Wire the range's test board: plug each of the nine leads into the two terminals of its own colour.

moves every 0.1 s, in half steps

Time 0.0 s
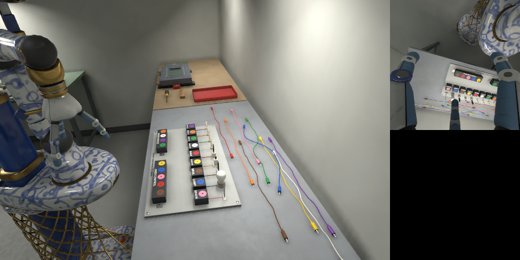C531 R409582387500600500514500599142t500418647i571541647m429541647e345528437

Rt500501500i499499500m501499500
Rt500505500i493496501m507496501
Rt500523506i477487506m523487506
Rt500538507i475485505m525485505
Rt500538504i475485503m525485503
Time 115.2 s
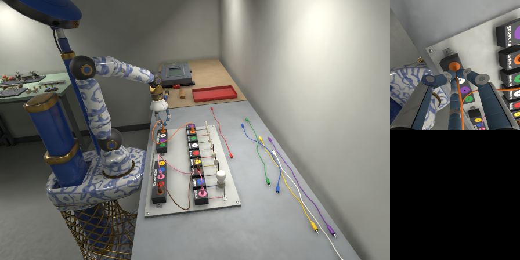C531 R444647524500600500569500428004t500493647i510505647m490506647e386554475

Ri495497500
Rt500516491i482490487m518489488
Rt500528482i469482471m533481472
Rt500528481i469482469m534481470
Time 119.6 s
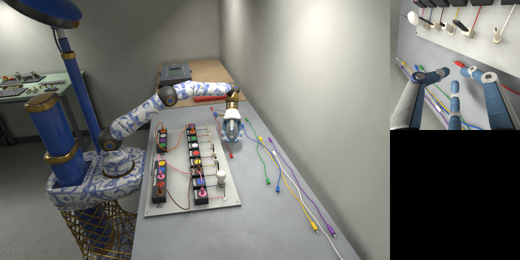C531 R533654482491576435512565575025t500480647i518510647m482510647e462598496

R502512498
hold
hold
R496508484
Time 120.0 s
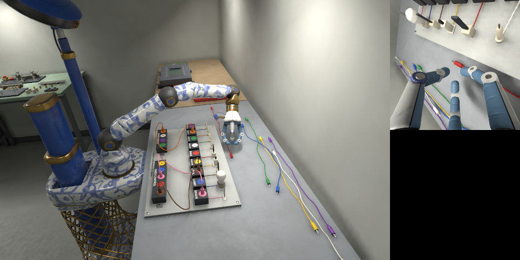C531 R533655482491575435511566574025t500480647i518510647m482510647e462599496

R492518470502500500500
R492526462
R492530468
R496530478
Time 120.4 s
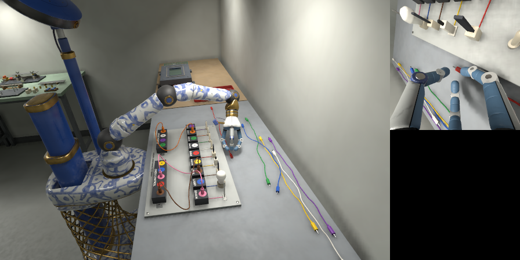C531 R532660476491576435511565575025t500480647i518510647m482510647e461595492

R498532488
R498530496
R498526498
R500522500
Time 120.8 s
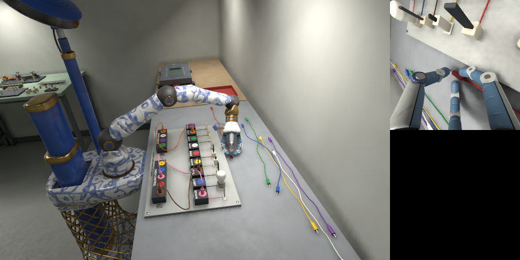C531 R531666474491576435511565575022t500480647i515507645m482510647e462596491

R500520498
R498514500i506504502
Ri507506503m498505502
Ri508507504m497507503
Ri509508504m497508503
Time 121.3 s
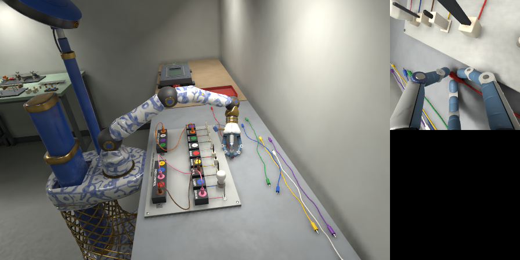C531 R532667474491576435511565575018t500480647i513506644m484506645e462597492

Rt500501500i494498501m511498500
Ri481491489m520492490
Rm518494490
Ri484496490m516499491
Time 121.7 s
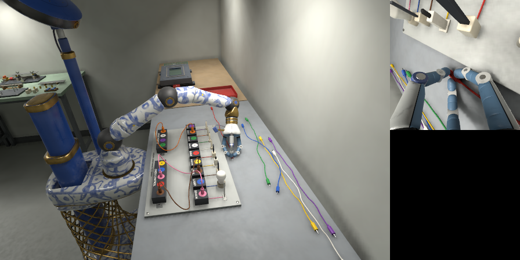C531 R531668474491576435511565575012t500480647i510500643m487500644e462597492

Ri485499493m515501493
Rt500501499i486500493
Rt500502499m516501493
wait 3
Rt500499501i482496491m522497490
Ri481496490
Rm522498490
Rt500501500
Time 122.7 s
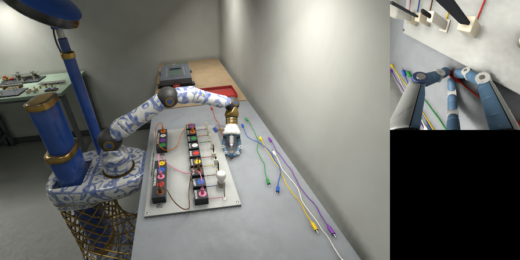C531 R531668474491576435511565575012t500481647i510500643m487500644e462597492

Rt500502499
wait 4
R492482498
R484458496502500502500
R474426494516502506500t500499500
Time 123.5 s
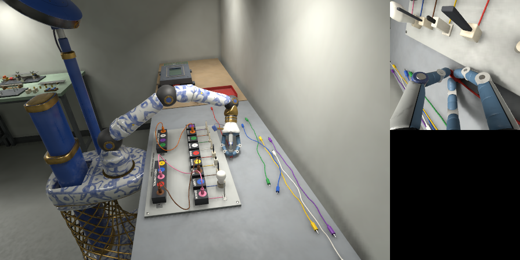C531 R530666473491576435510565575012t500481646i510500644m487500645e461594491

R466404494532506514500
R458388490552512520500
R456384488566516522500
R454386486576518518500
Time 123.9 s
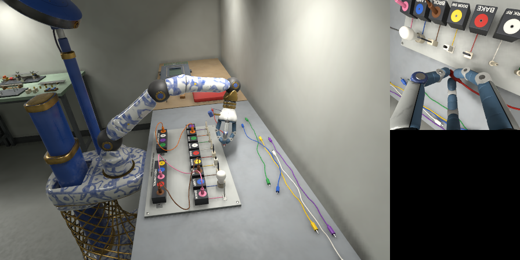C531 R521643473478591465510538592012t500480646i510500644m487500645e455584479

R450392486580520512500
R446400484580524500500
R440408484578528492500
R430424484570532484500
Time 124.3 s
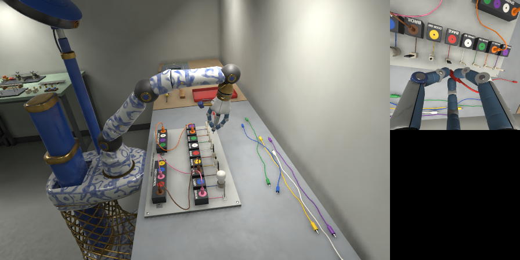C531 R512625471474596515522491597012t500480646i510500644m487500645e445575461

R424446486562536478500
R418486486552540472500
R420528486544542468500
R432572490536550464500
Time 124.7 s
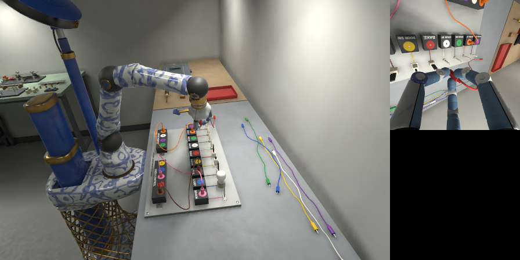C531 R495619469504581559540445573012t500480646i510500644m487500645e416559458

R444604492528558462500
R460612494518556468500
R476604494510546476500
R488580496504526488500
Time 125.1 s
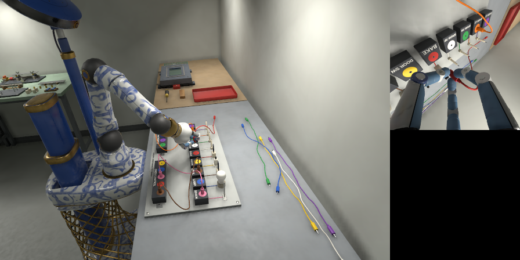C531 R489637469542566562546425548012t500480646i510500644m487500645e402555466

R492558498
R498530500
hold
hold
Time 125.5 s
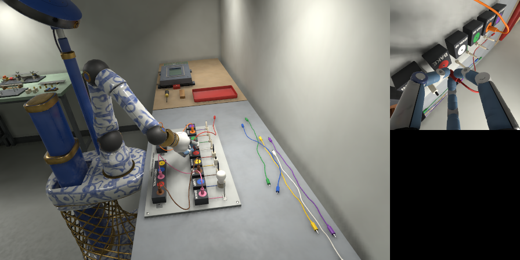C531 R488648468549564560547423544012t500480646i510500644m487500645e404555463

hold
hold
R504502502498500500500
R506506504
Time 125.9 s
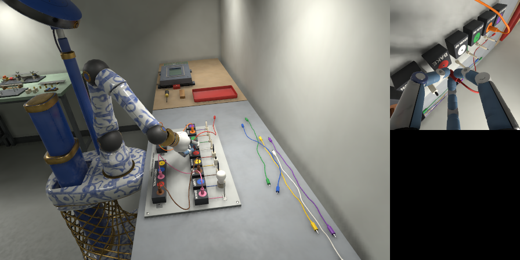C531 R488648468549564559547424544012t500480646i510500644m487500645e404555463

R504508504
R502510502
R500510500
R500510500
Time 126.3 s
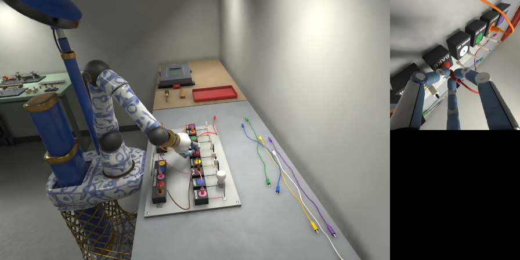C531 R489650469549564559547424544012t500480646i510500644m487500645e405556462

R500510500
R500510500
R500510500
R498508500
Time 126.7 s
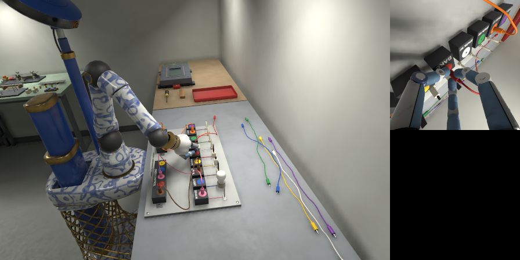C531 R489652469549564559547424544012t500480646i510501644m488501645e406556461

R500506500
R500504500
hold
hold
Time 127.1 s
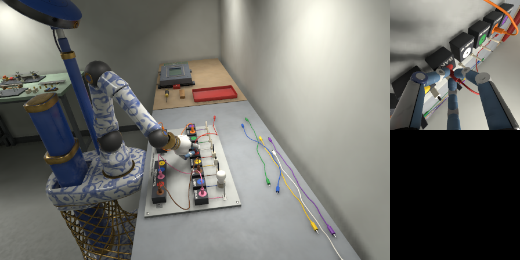C531 R489652469549564559547424544012t500480646i510501644m488500645e406556461

hold
Rt500501500i510506499m490506499
hold
Ri510506498m490506498
Ri508506501m494505501
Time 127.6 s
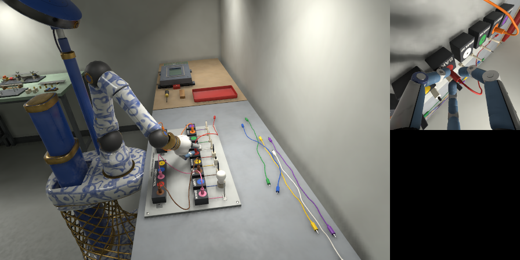C531 R489652469549564559547424544025t500481646i519507642m479506643e406556461

Ri501503503m501503502
Ri498502504m504502503
Ri496500503m505501502
hold
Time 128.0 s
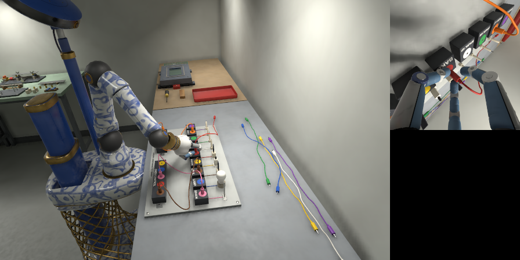C531 R489652469549564559547424544024t500481647i518509646m481509646e406556461

Rm503500500
hold
Rm501500500
hold
R500500500498500502500i499501500
R502494502484498512500
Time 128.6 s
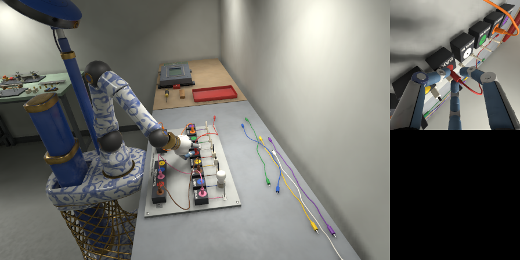C531 R489652469548566558548425546022t500481647i517509646m483509646e406556461

R504486504470498524500
R506480506454500538500
R510476508442500548500
R514476510438500550500
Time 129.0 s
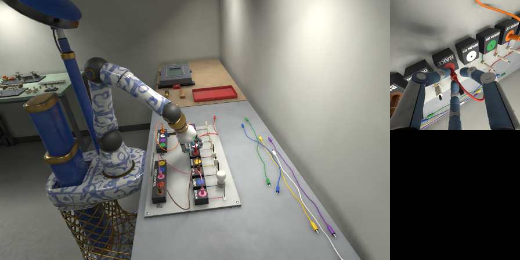C531 R489649470524592531564461566022t500481647i516510646m483509646e403555469

R514478508442500546500
R510484504454500536500
R508490504466500526500
R504496502480500514500
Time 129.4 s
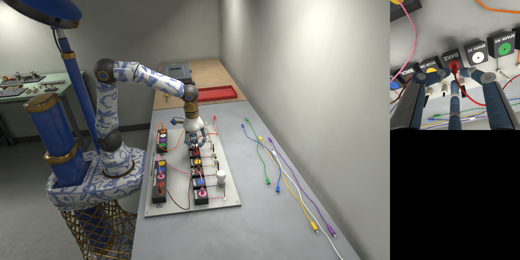C531 R490647470501600501569498572022t500481647i516510646m483509646e412557469

hold
hold
hold
R498502502t500503500i498498500m502499500
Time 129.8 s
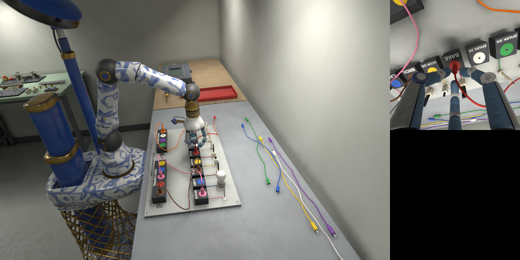C531 R490647470500600500569500572022t500481647i516510646m483509646e413557469

R496502500t500505500i496497500m504498500
R496502500t500505500
R498502500t500505500i496498500m504498500
R500502500t500505500i496498500m504498500
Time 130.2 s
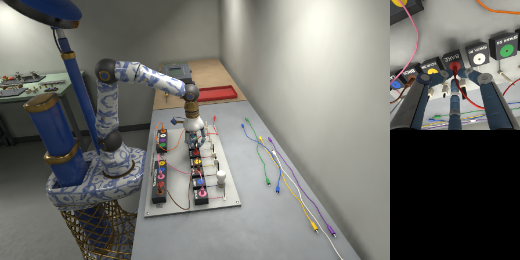C531 R490647470500600500569500572011t500488647i512507647m488507647e412557469

R500504500t500505500i496498500m504498500
R500510500t500505500i496497500m504498500
R500518500t500505500i496497500m504497500
R500522500t500501499i499499499m501499499
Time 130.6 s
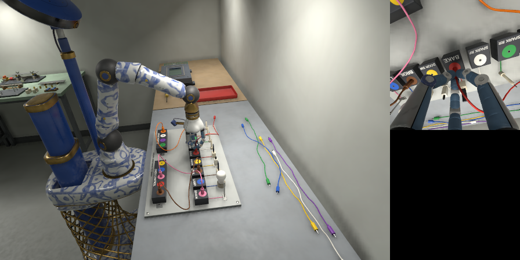C531 R490649470501600500569500572003t500493647i509505647m491505647e413557469

R500524500t500506497i491495495m508495495
R500522500m509495495
R500518500
hold
hold
